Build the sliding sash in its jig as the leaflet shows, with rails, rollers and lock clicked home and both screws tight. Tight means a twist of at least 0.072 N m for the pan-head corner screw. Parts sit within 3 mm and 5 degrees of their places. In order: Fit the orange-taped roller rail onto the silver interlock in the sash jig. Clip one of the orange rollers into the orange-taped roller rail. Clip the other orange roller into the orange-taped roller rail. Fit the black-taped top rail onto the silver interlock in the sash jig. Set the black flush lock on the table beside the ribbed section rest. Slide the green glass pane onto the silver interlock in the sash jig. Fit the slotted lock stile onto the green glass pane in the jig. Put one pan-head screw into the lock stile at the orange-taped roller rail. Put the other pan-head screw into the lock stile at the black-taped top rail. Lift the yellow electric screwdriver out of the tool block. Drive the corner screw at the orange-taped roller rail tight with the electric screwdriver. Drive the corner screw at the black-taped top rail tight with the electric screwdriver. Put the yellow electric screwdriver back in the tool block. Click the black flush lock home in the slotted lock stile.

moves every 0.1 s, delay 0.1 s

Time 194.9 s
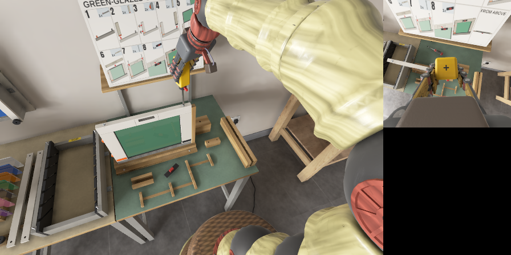C551 R490595393470585543582500557041e539527262 E481552

hold
hold
hold
hold
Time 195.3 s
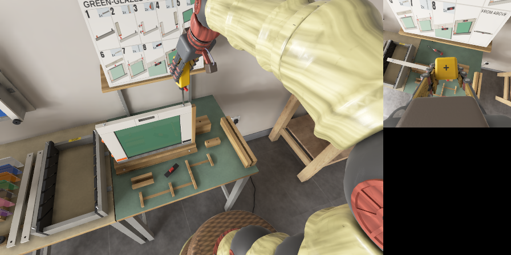C551 R490595393470585543582499557041e539527262 E481552

hold
hold
hold
R502506499
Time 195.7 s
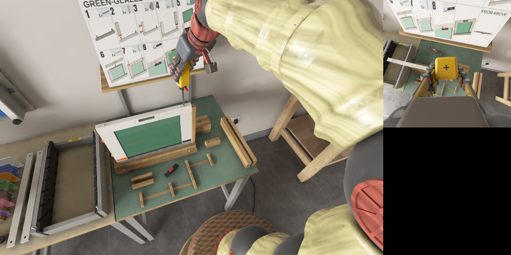C551 R490595393470585543582500557041e539527262 E481552

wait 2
R502502499500501500500
R502498499500500500500
R501497499500498500500
R501497499500497500500
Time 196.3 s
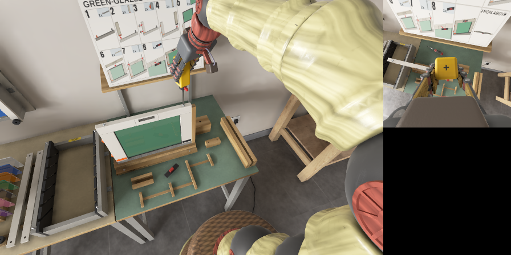C551 R490595392470585543582500558041e539527262 E481552

R502496498501497500500
R502495498501498501500
R502489499501498500500
R501483499500498500500
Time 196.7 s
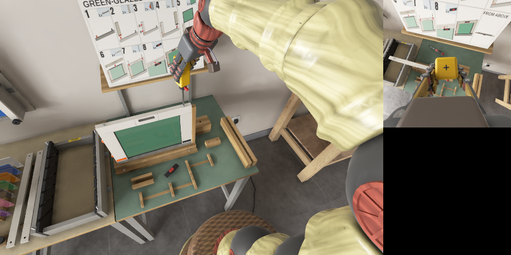C551 R490594392468585542579500561041e539527261 E481552

R501481499
R502484501
R506490510
R510497520
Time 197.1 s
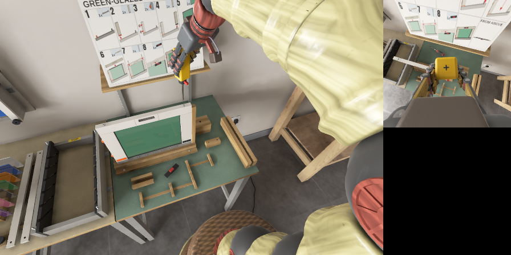C551 R490587393467585542579500562041e539527262 E481552

R514501530
R515503533
R513506526
R511511517501502500500
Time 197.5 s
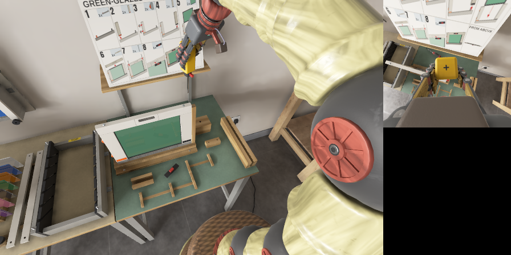C551 R495589405467585541578501562041e537527272 E481552

R510521510501504500500
R510534508501506500500
R510543510500508500500
R511547512500508500500
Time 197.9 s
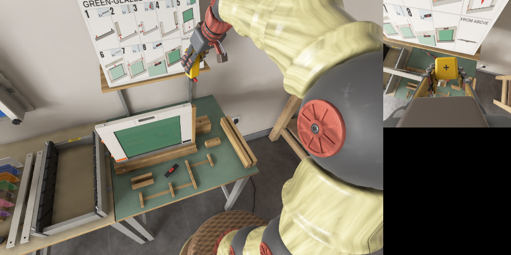C551 R499601411470585544582500557041e536528277 E481552

R512548512500508499500
R513547510500508499500
R513546509500508500500
R513547509501508500500
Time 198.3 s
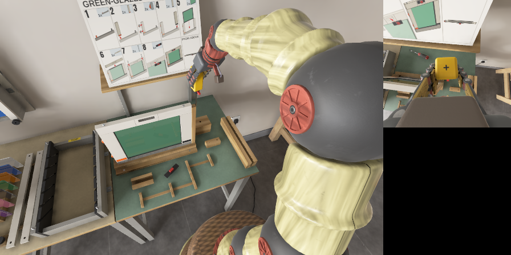C551 R504623417476585546589500546041e536531284 E481552

R513548509501508500500
R512546509501508500500
R510539507500507500500
R508532504500505500500
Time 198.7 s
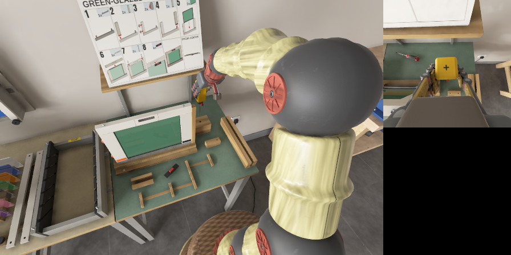C551 R509644422481585549593500536041e535535294 E481552

R505523501
R502516499
R500507498
hold
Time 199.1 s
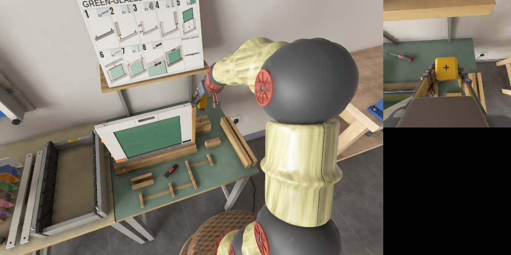C551 R511655422483585550594500533041e534538300 E481552

hold
R501497499
R501498499
R501503499
R500508499501501500500
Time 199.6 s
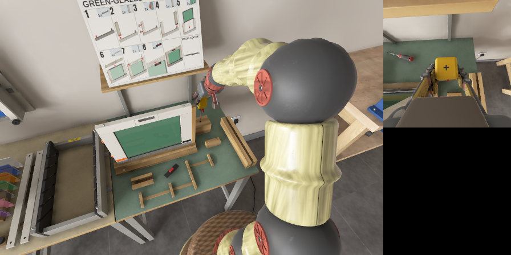C551 R511655423483585550594500533041e534538301 E481552

R500510499
R500511498
R501516498
R501521499
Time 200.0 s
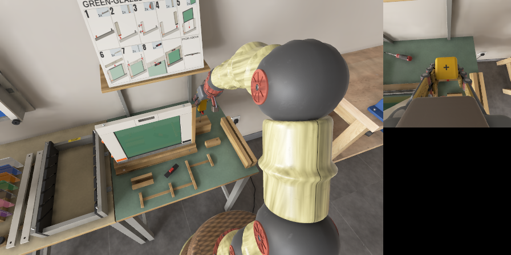C551 R511660423483585551595500532041e534539303 E481552

R501522499
R501520499
R501514499
R501508499
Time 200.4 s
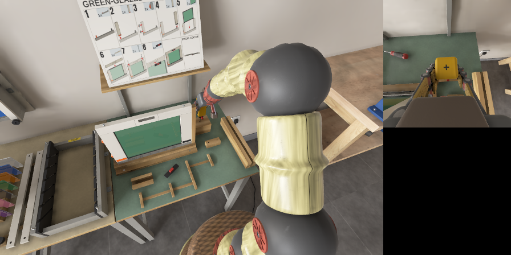C551 R511670423483585550595500532041e533543308 E481552

R501502499
hold
hold
hold
hold
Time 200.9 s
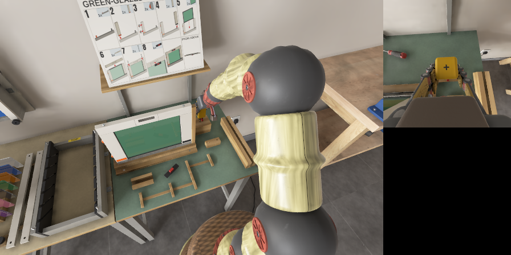C551 R511673423483585550595500532041e533545309 E481552

R500498498
hold
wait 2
R500499499500500500521
hold
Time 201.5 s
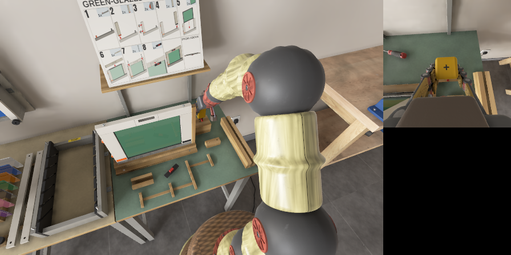C551 R510673423483585551595500532041e533545309 E481552

R501498499
hold
hold
hold
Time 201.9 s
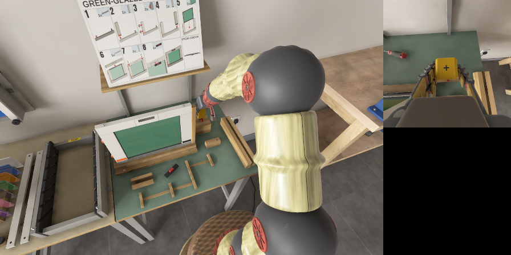C551 R510673423483585551595499532053e533545309 E481552

hold
hold
R502493496
R503484490
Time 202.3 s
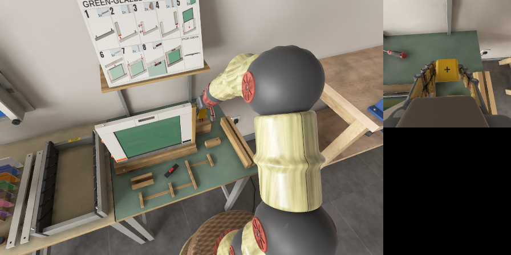C551 R511673422483585551595499532062e533545309 E481552

R506473484
R508465479
R514465475497502501500
R521470474492504503500
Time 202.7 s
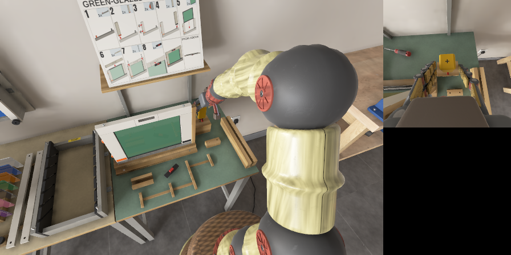C551 R513661415483585551595500532062e534539299 E481552

R524476471488507504500
R522480466485509505500
R516482460484510505460
R508483457485511504460
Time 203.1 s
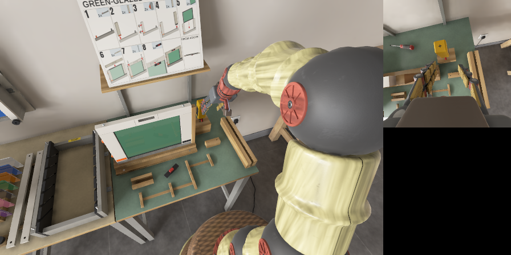C551 R522651402482591537597511520062e537533288 E481552

R499485456485511503460
R492489455485512503500
R486495456485513502460e498493487
R479501457486514501466
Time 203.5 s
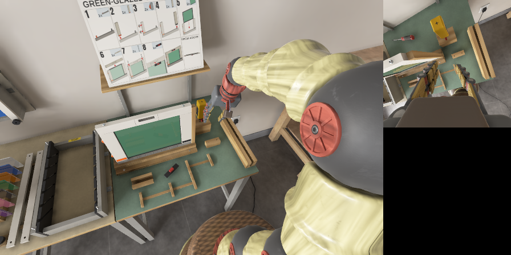C551 R521646383482596521598518500048e538530277 E481552

R474507459488515500500
R470516461490516500500
R468523466491515499500
R467530471493514498500
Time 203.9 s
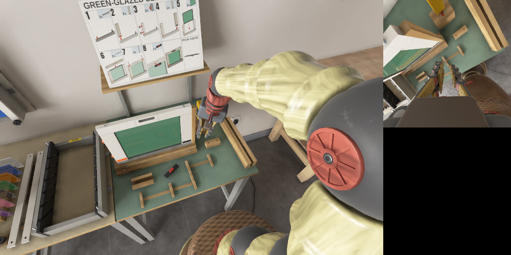C551 R509652367485599509595516475018e537530272 E481552

R468536477495514498500
R469539482496513499500
R470541487497511499500
R472544492497510498500
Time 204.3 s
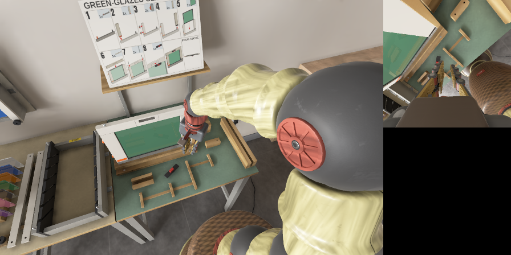C551 R494668358490599504589510455018e533532279 E481552

R473545495498510498500
R473545498499510498500
R474544499499508498500
R476543500499507498500
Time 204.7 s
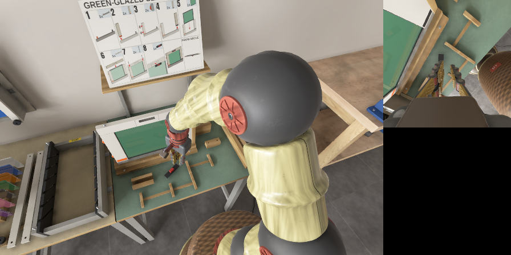C551 R482688356496600502582505442018e521538294 E481552

R480536501500506498500
R486526501500505499500
R493514501500503500500
R498504500
